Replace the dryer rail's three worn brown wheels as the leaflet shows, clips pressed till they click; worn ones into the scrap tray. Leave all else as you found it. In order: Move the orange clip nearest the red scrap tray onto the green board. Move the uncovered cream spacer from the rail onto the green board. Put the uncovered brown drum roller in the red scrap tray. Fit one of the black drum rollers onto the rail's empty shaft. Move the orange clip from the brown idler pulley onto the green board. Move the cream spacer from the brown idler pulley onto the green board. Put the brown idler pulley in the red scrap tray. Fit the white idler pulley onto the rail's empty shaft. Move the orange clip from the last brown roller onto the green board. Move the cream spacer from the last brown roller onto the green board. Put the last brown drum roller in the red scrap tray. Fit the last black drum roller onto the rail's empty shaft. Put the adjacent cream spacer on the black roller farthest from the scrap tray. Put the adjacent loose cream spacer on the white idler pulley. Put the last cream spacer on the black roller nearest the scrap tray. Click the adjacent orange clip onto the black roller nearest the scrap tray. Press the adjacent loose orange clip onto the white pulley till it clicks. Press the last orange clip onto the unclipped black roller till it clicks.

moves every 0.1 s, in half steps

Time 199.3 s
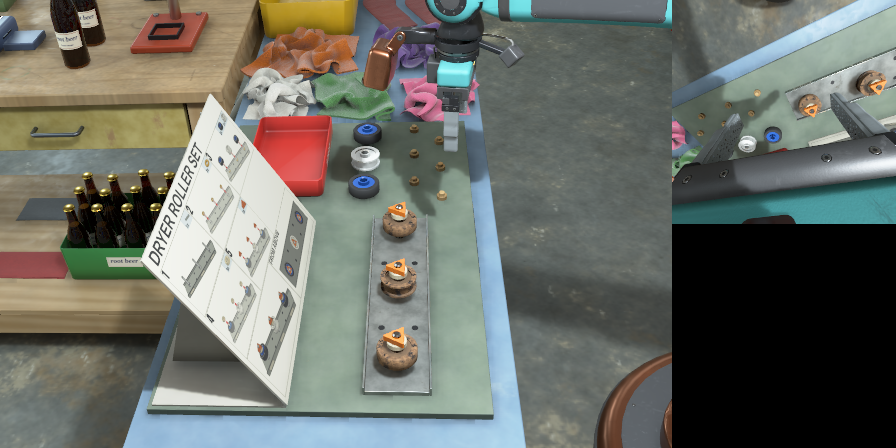C537 R534669529500600500474500403110

R502498499500500500460
R491504496500502500460
R476514494500506500460
R451532488500514500460
R427552483500524500473
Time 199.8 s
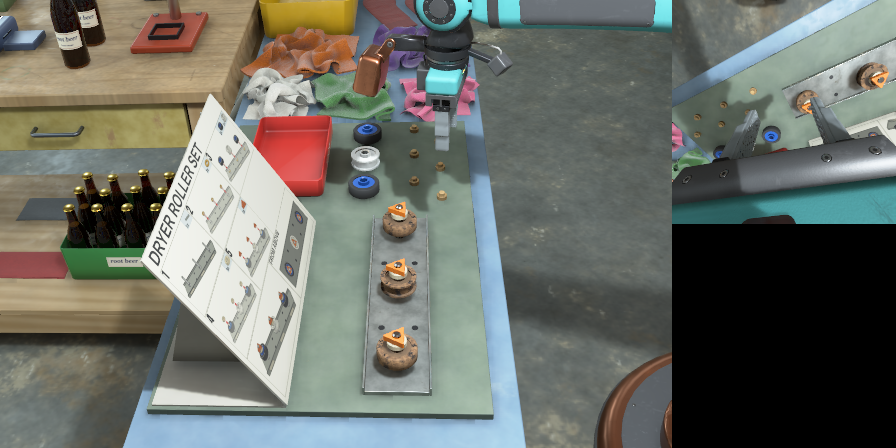C537 R529673528500600500469500405054

R413570480500532500500
R411586480500536500500
R426590483501536502500
R444588484501530502500
R467572489501522502500
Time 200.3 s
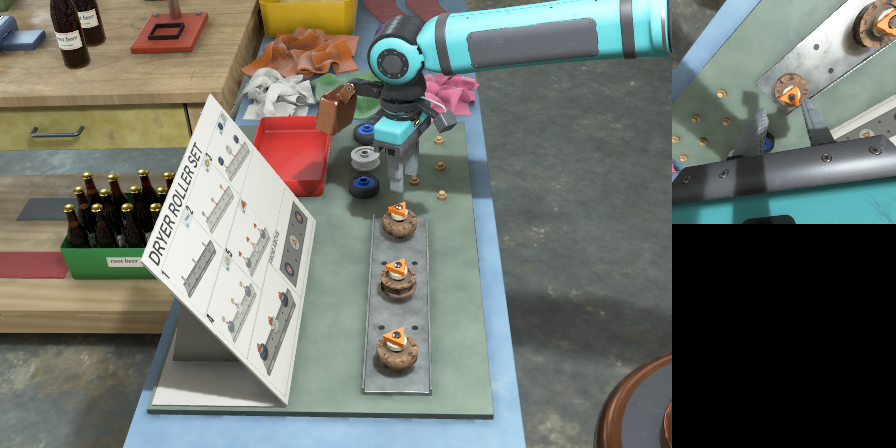C537 R512692525500600500447501415043

R482556494500514500500
R496534498
R500514500499504503500
hold
hold
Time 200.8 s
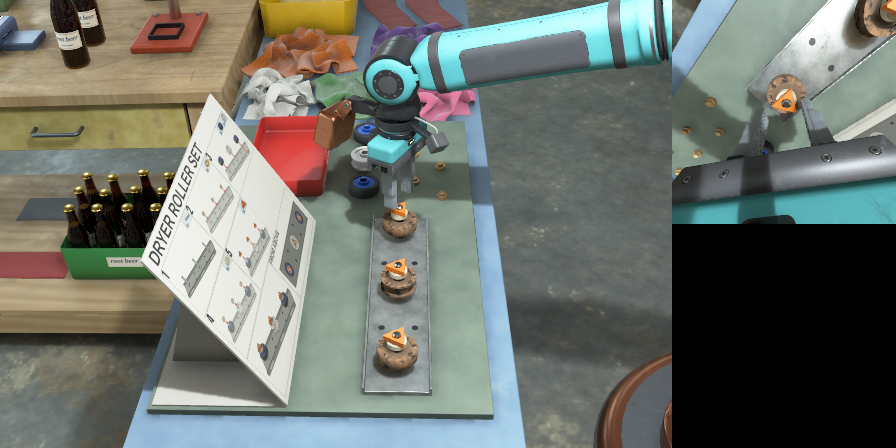C537 R510698524500600500443500418043

R502498499500500500500
hold
R502506499
R503516498
R504524499
R504524499
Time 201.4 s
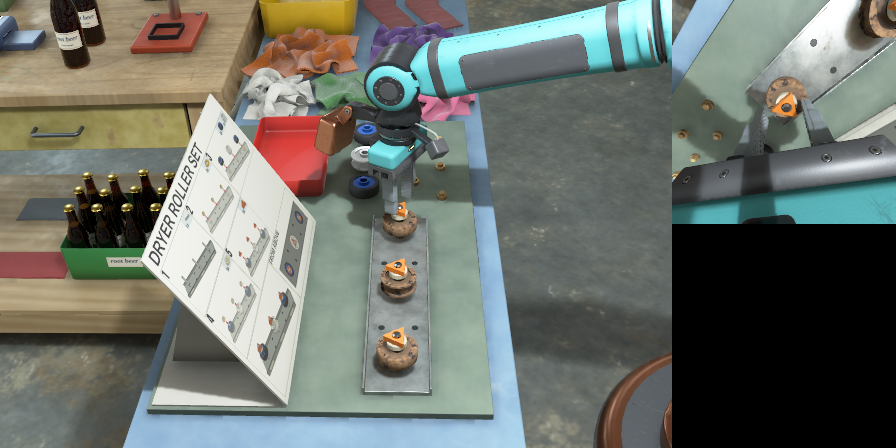C537 R511701524500600500443500418043

R502518499
hold
hold
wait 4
R504496499
hold
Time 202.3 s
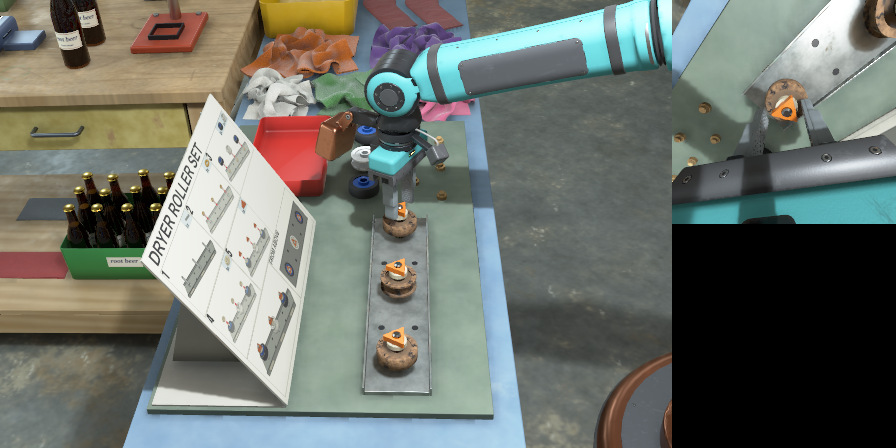C537 R511703524500600500443500418043

hold
hold
R502498499500502500460
R502498499500502500460
R502498499500500500465
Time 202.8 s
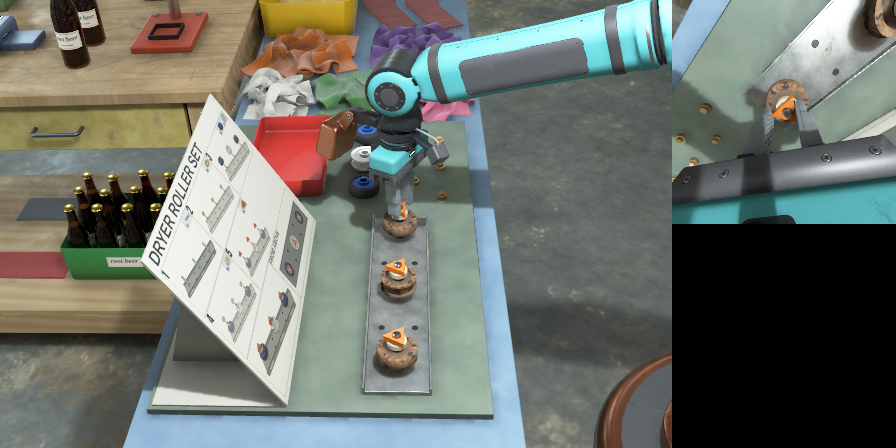C537 R511703524500600500442500418028

hold
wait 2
R502480499
R502460499
R503442498
R508442497
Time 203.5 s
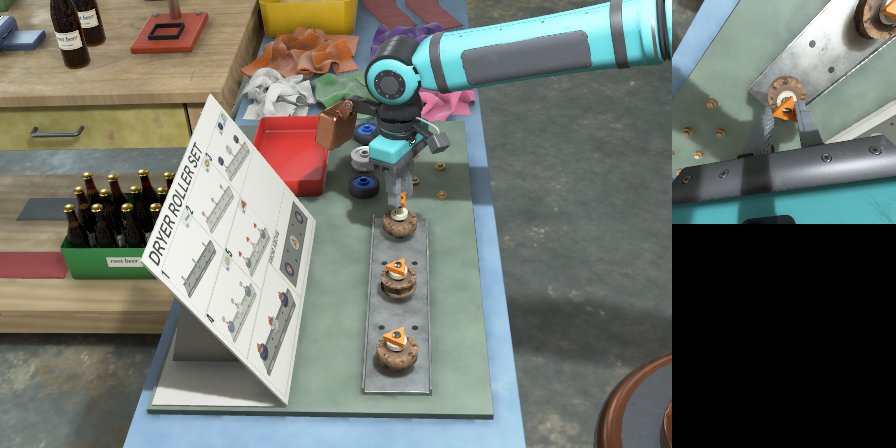C537 R511696524500600500442500418028

R525458487
R547478477
R568498464
R580516458
R579536459
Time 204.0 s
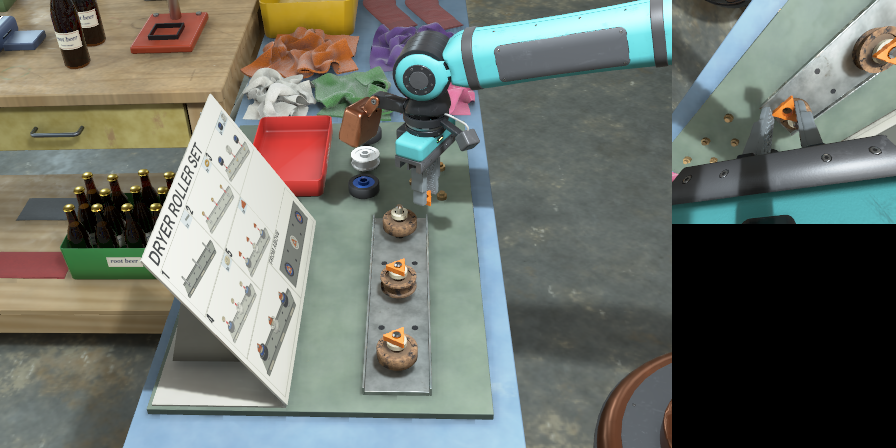C537 R523694518500600500442500418028

R568554464
R550572474
R536582482
R522582489
R511572495
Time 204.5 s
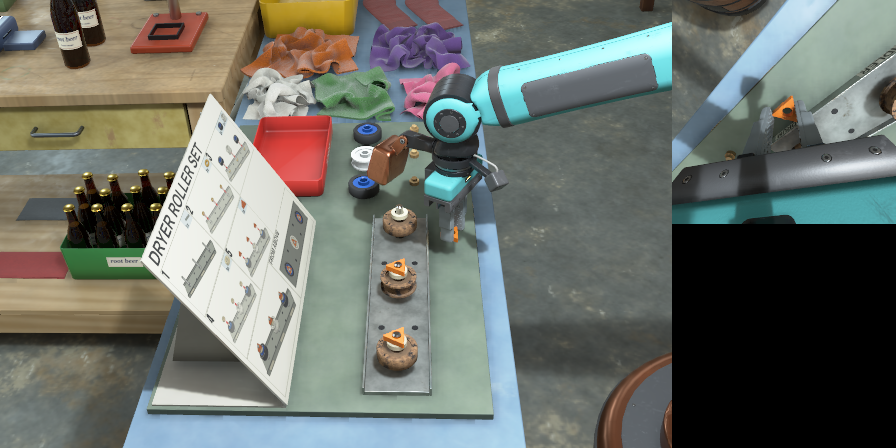C537 R532711513500600500442500418028

R505554497
R502534499
R502516499
hold
hold
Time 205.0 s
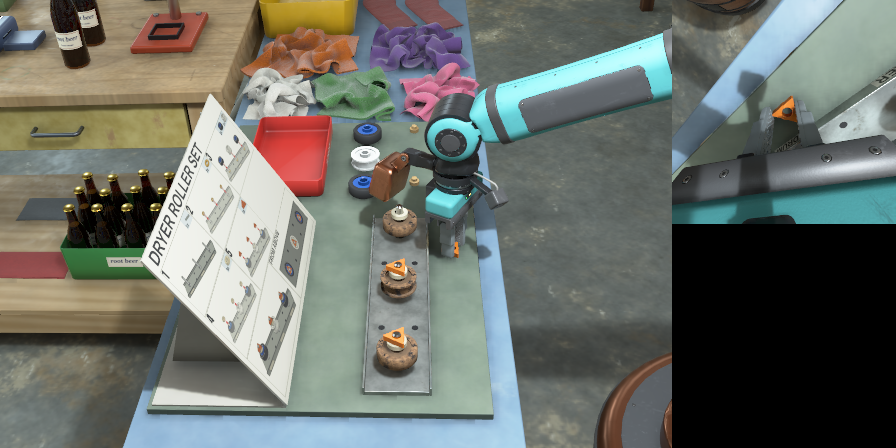C537 R532717513500600500442500418028

hold
R503498500500500500515
hold
hold
hold
R502494499
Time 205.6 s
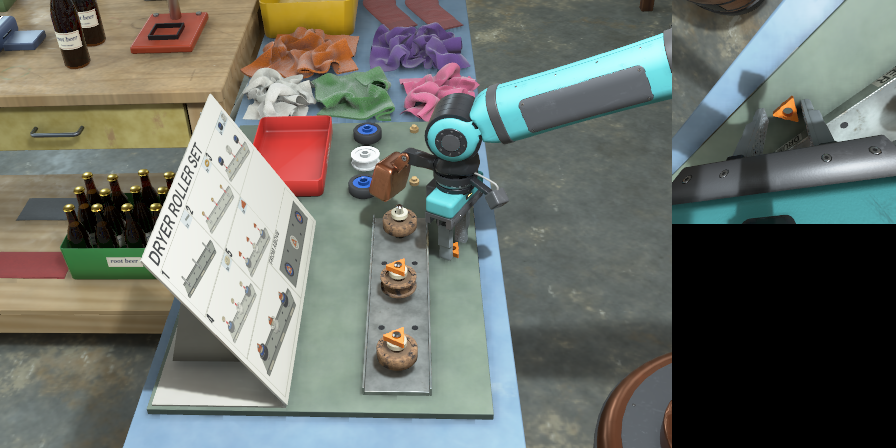C537 R532717513500600500442500418043

R502476499
R500452500
R491428504
R478414511
R453420521
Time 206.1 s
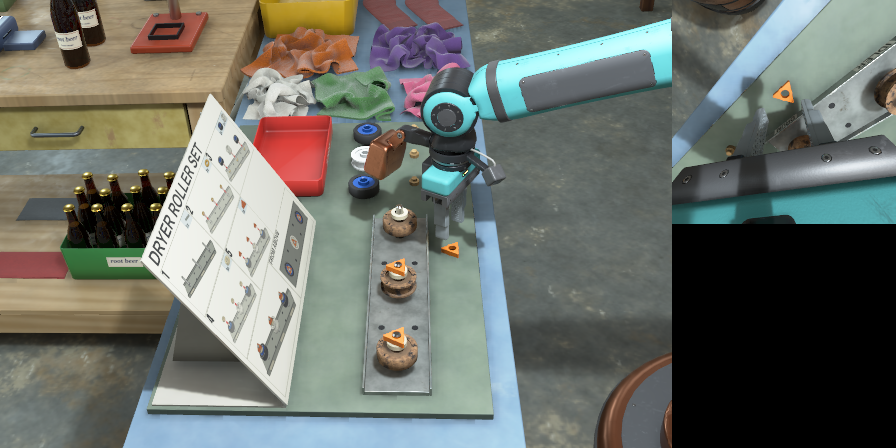C537 R530705514500600500442500418043

R431432531
R416454540
R410472542
R427490535
R448500524
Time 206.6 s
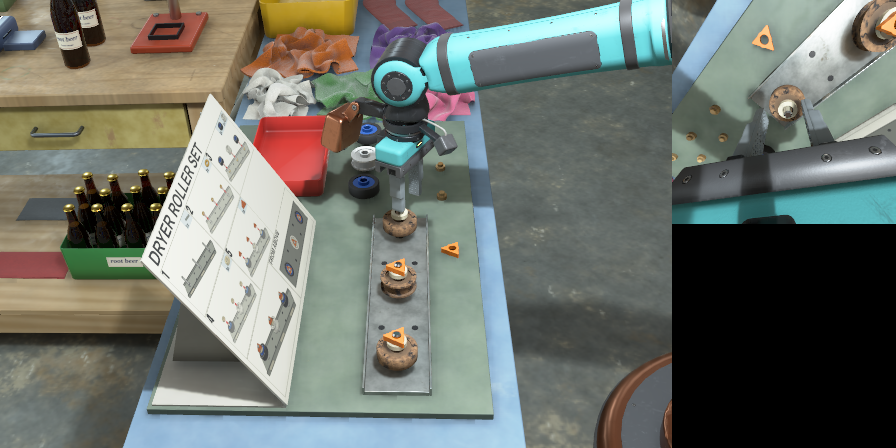C537 R512697522501600500442500418043

R475504513
hold
hold
hold
R502514499
R502528499
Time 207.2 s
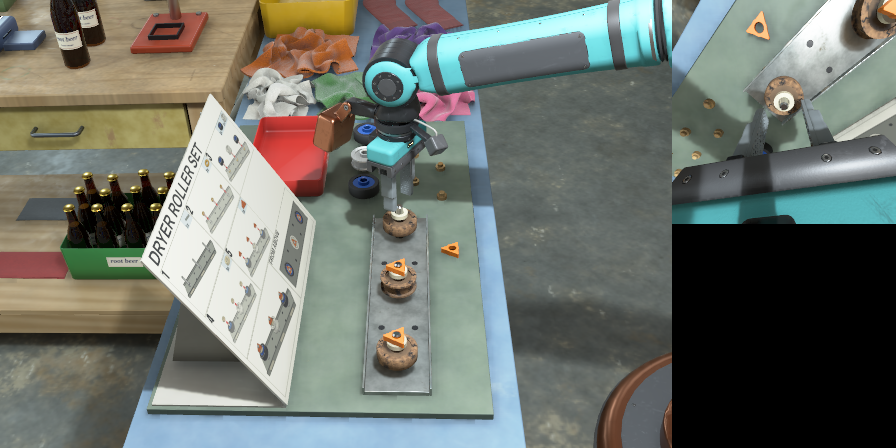C537 R510698523500600500442500418043

R500536500
R500532500
R502520499
hold
hold
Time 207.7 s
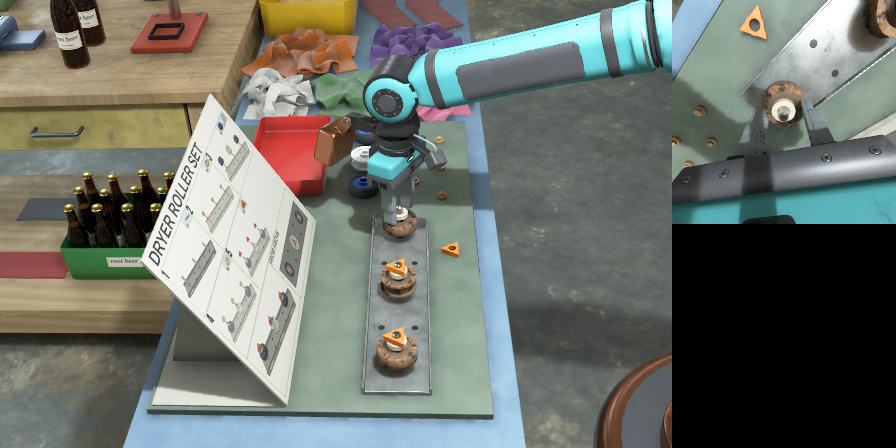C537 R510705523500600500442500418043

hold
R502498499500500500460
R502498499500500500460
R502498499500500500460
hold
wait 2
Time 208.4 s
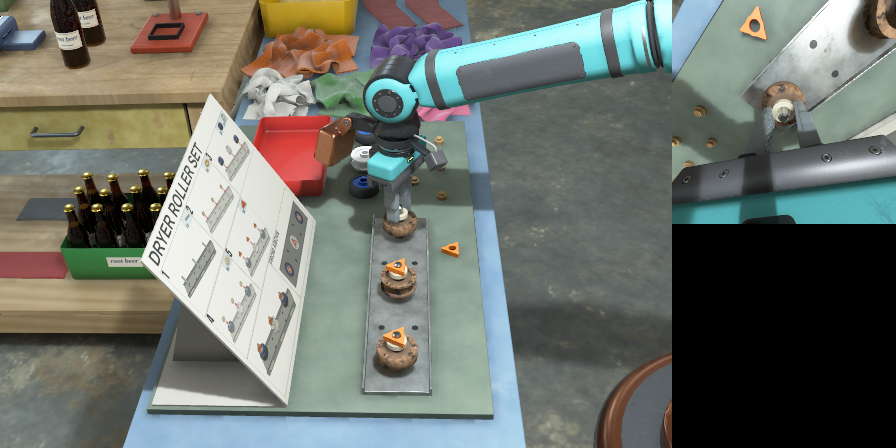C537 R510705523500600500442500418026

R501478502
R503460500
R503442500
R507440500
R523452505
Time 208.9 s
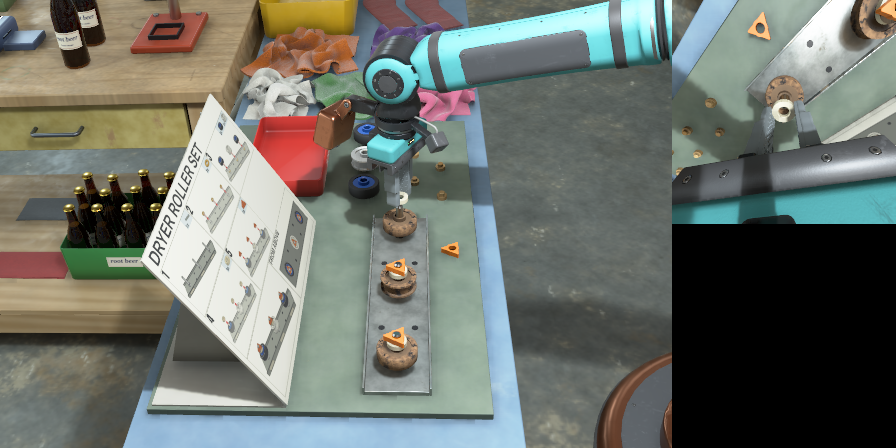C537 R511696523500600500442500418026

R545472512
R570494519
R585512523
R585532523
R577548522
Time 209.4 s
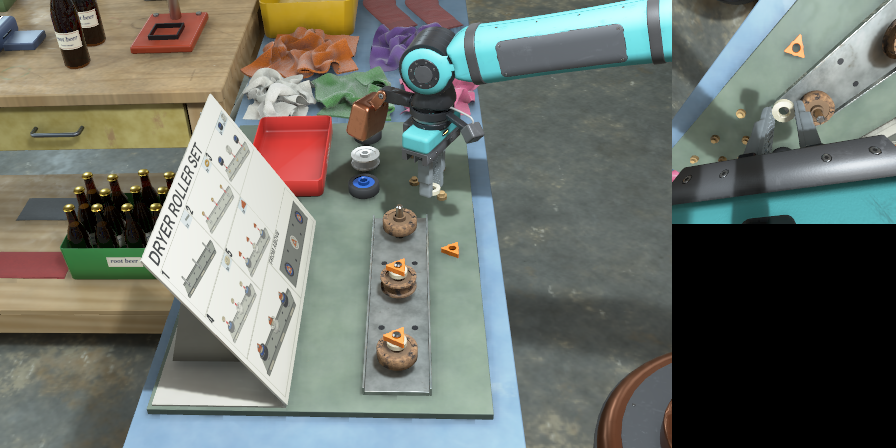C537 R526697528500600500442500418026

R558568516
R542582512
R525582504
R514574502
R507554500
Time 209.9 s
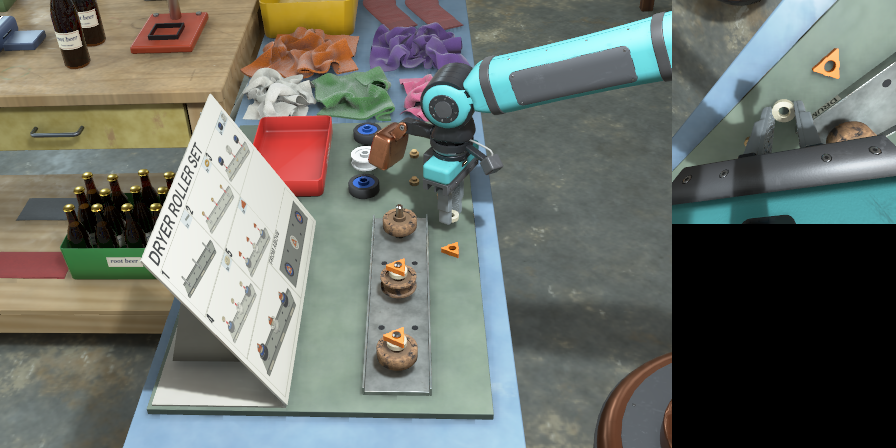C537 R533714530500600500442500418026

R503536500
R502516499
hold
hold
hold
R502498499500498500540
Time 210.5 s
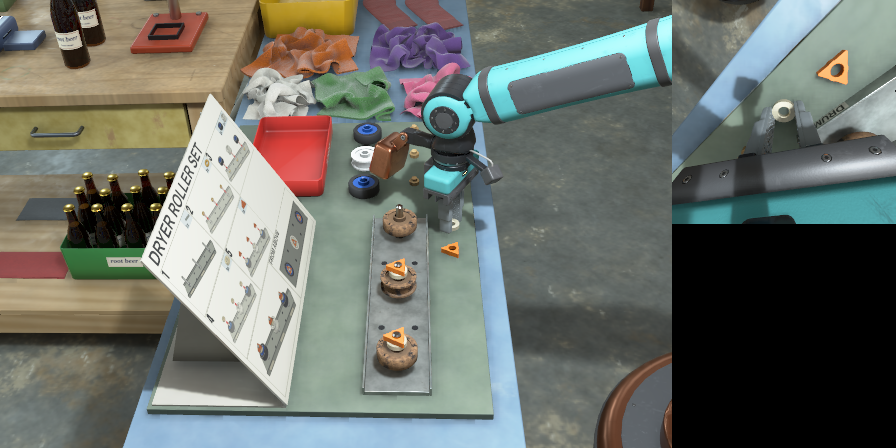C537 R533718530500600500442500418026

R502498499500498500540
R502498499501500502540
R502498499501500502523
hold
R500498500500500500500
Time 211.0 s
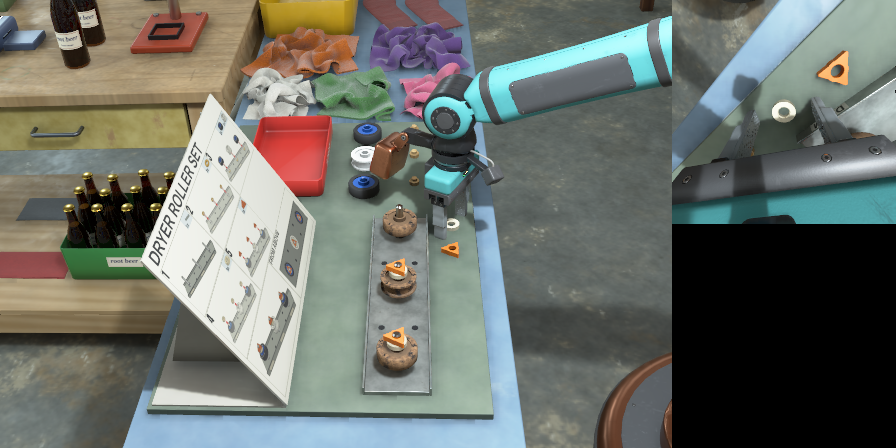C537 R533718530500600500443500418066

hold
hold
R502486499
R502464499
R496438498
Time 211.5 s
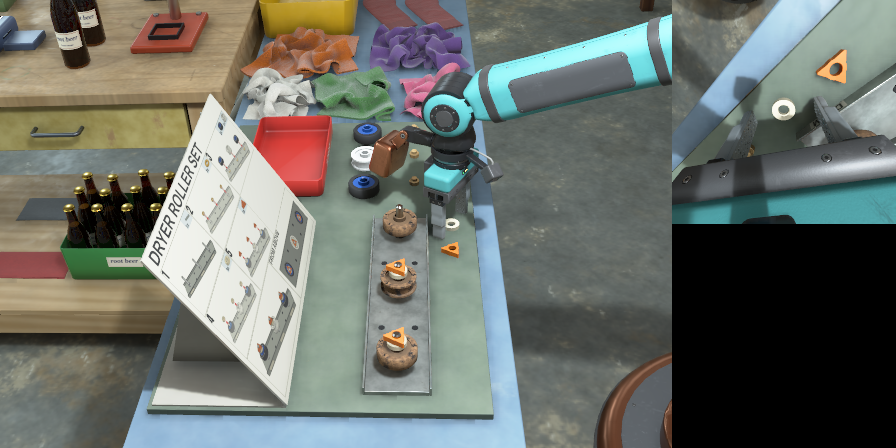C537 R533716530500600500443500418072

R487416495
R468412488
R443422481
R420442476
R405462472
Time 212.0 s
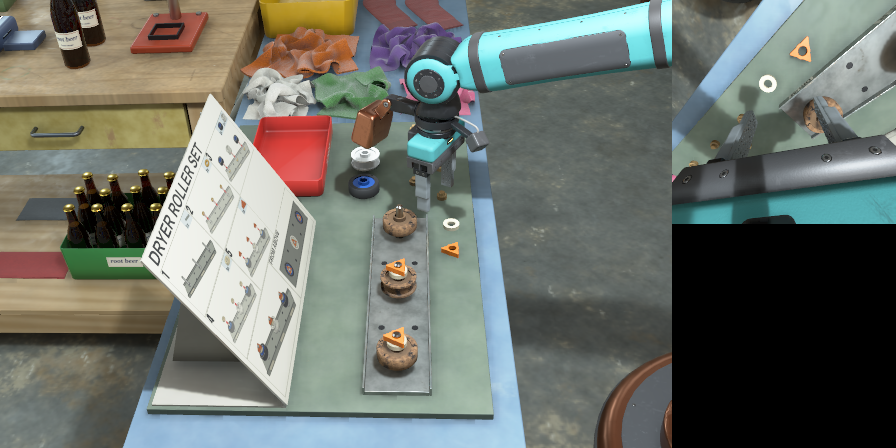C537 R524699527500600500443500418072

R410480472
R432496476
R460502484
R483502493
hold
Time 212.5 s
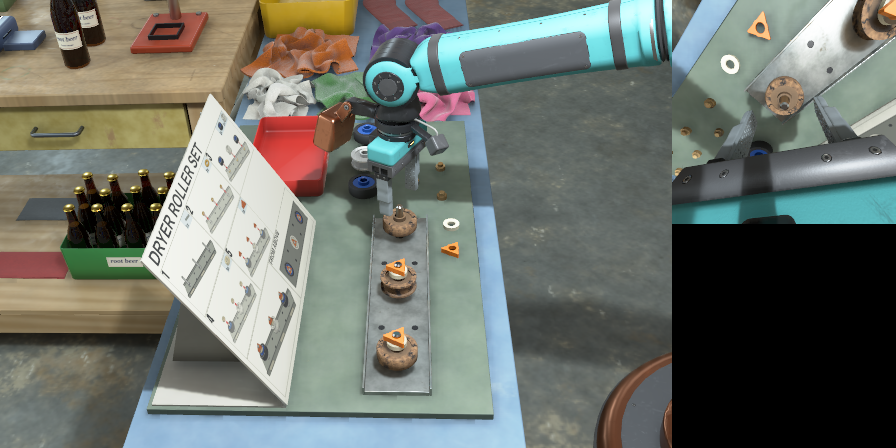C537 R510698523500600500443500418072

hold
hold
R500516500
R501534502
R501554502
R503562500
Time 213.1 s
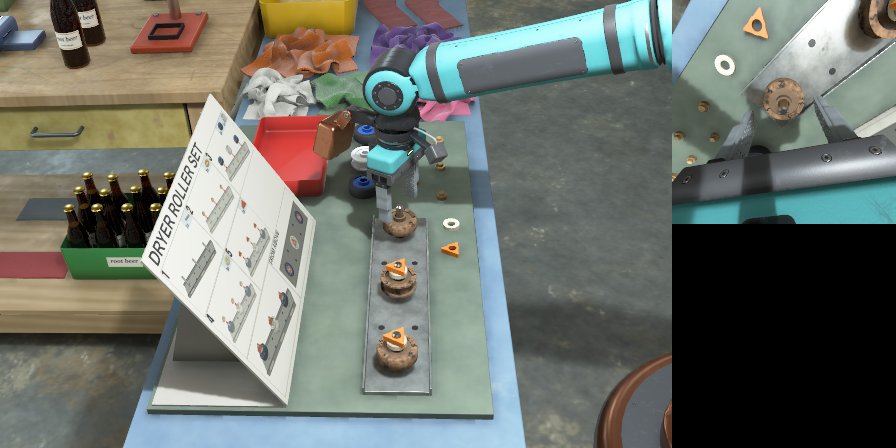C537 R510703523500600500443500418072

R502556499
R502542499
R503522498
hold
hold
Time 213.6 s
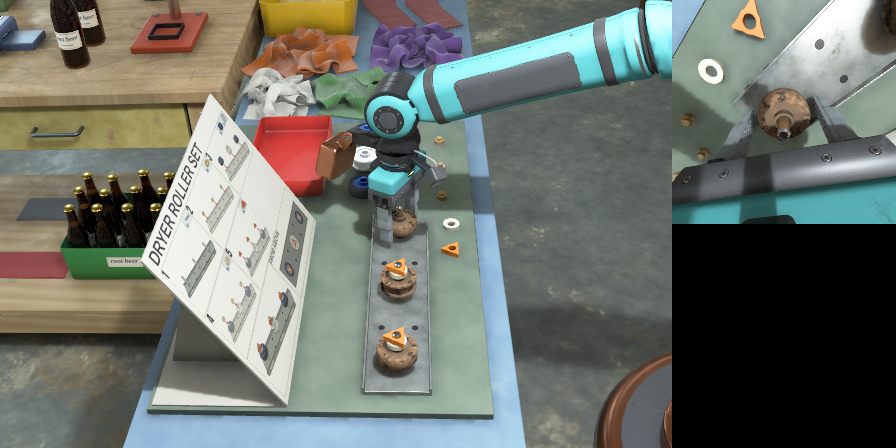C537 R510712523500600500443500418072

hold
R500498500500500500460
R500498500500500500460
R502498499500500500460
R502498499500500500490
R502498499500500500490
R502498499500500500490
hold
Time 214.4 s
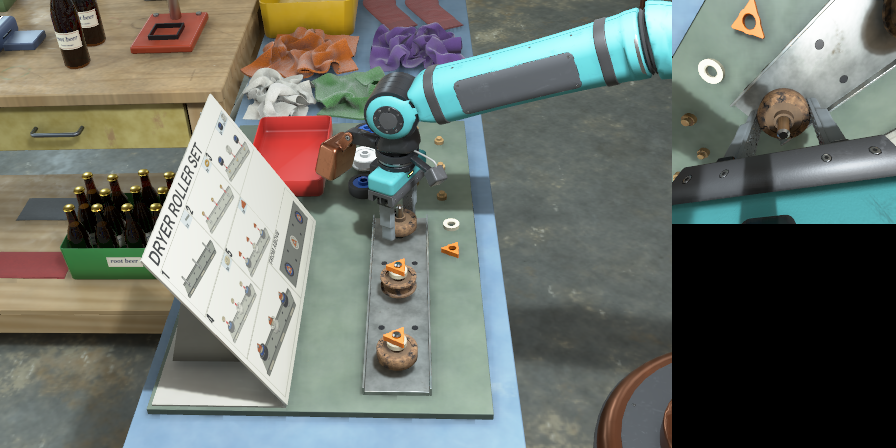C537 R510712523500600500443500418057

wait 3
R502478499
R502458499
R500428500
R503410500
R501412502
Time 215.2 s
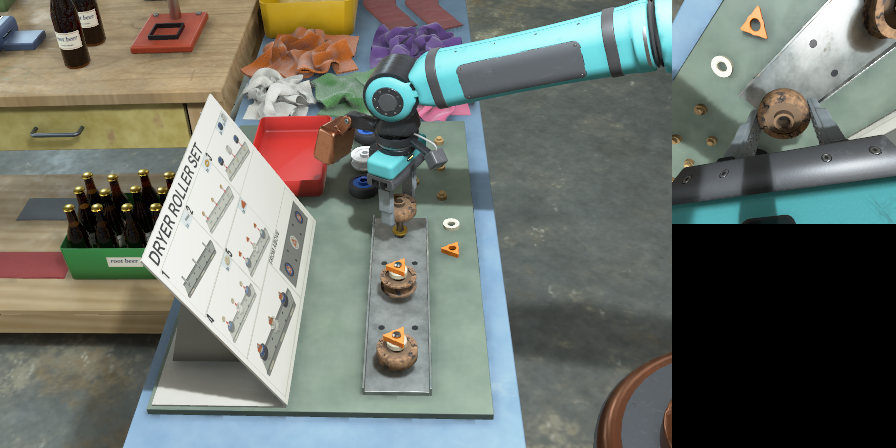C537 R510702523500600500443500418057

R498426504
R482450520
R465470541
R444486566
R429494584
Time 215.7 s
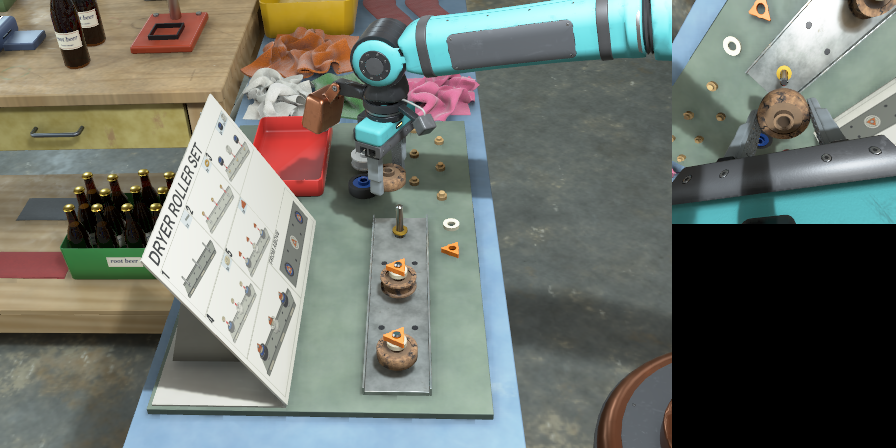C537 R505692530500600500443500418057

R419498593
R417498597
R418498596
R419498598
R418502596
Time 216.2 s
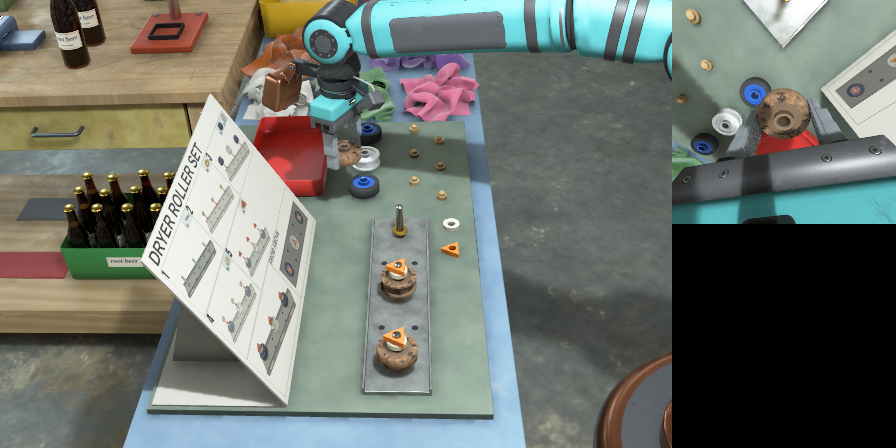C537 R487691550500600500443500418057

R418508596
R424518590
R430528581
R445540565
R460548547
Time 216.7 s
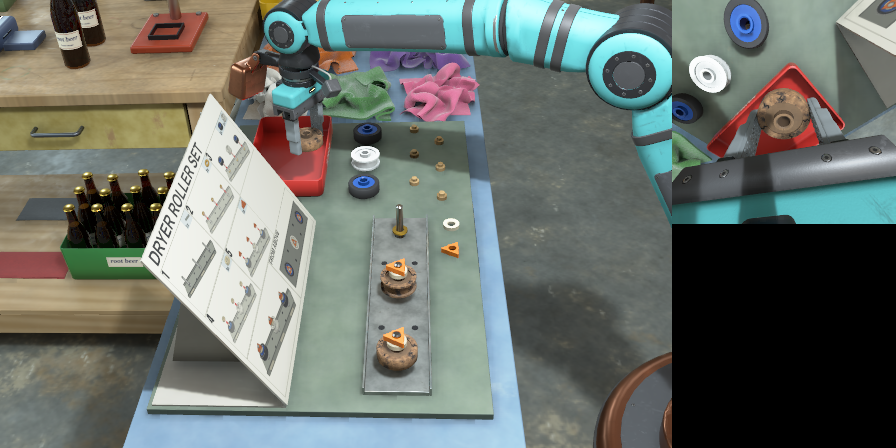C537 R470696570500600500443500418057

R475546527
R488538514
R497522502
hold
hold
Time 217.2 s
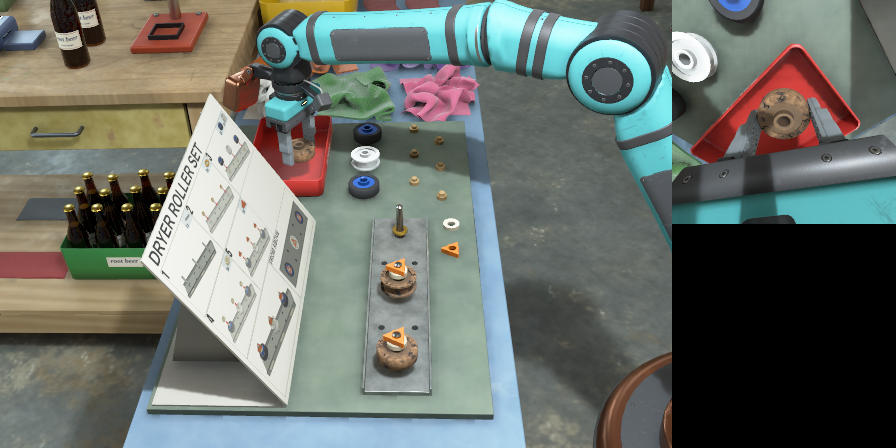C537 R467704574500600500443500418057

hold
R500514500
R500532500
R500550500
R502554499
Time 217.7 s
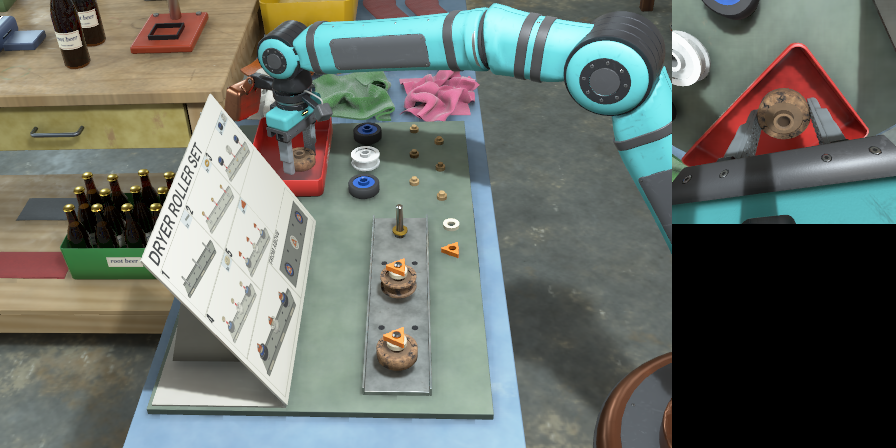C537 R467711574500600500443500418057

R502544499
R503530498
R500514497
hold
hold
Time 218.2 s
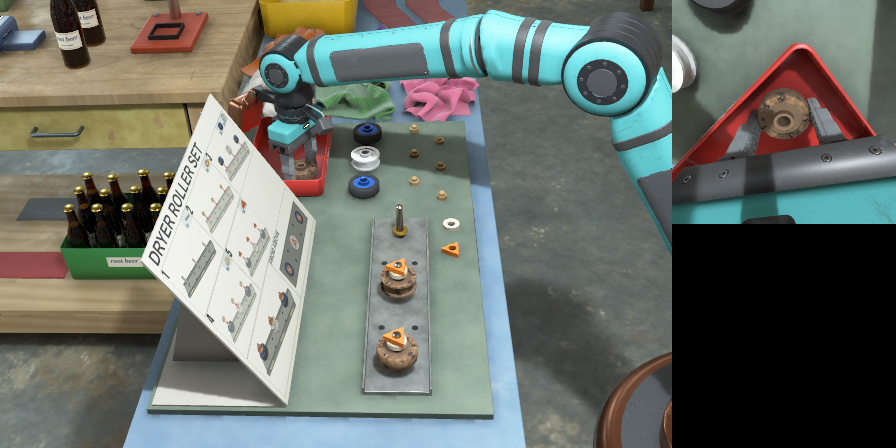C537 R467716574500600500443500418057

R502498499500500500515
hold
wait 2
R502494496
R500478497
R500460497
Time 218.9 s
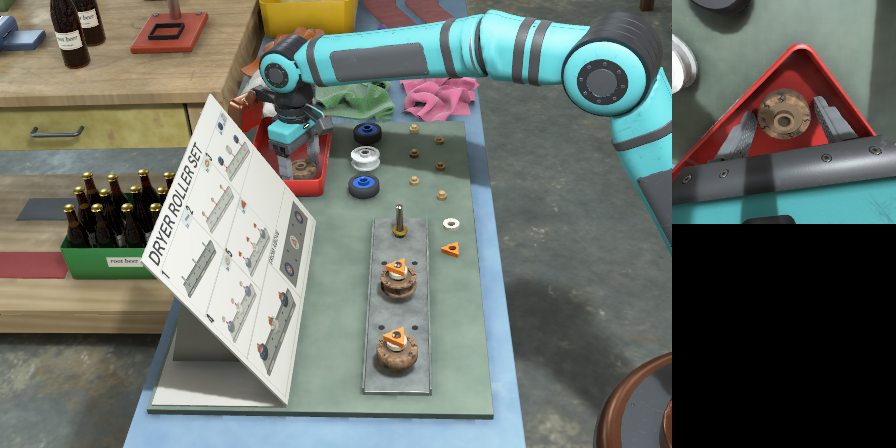C537 R467716574500600500443500418072

R502442499
R504436499
R515448511
R531464527
R554480553
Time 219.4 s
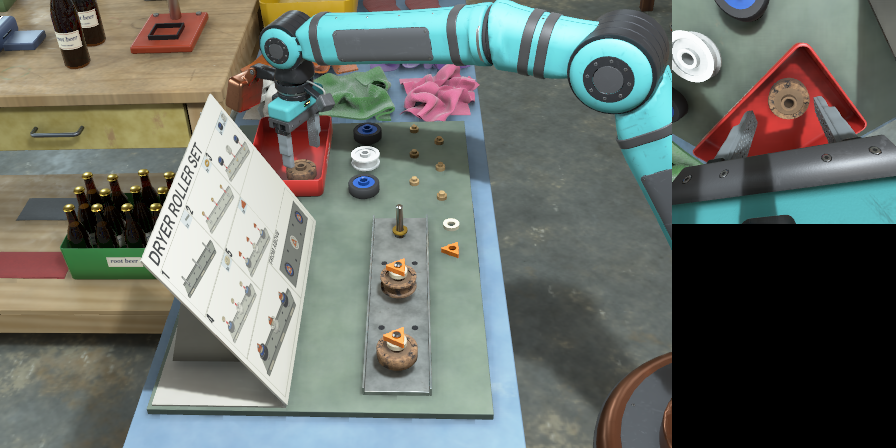C537 R469705576500600500443500418072

R574490571
R587494583
R592496587
R592498587
R588498585
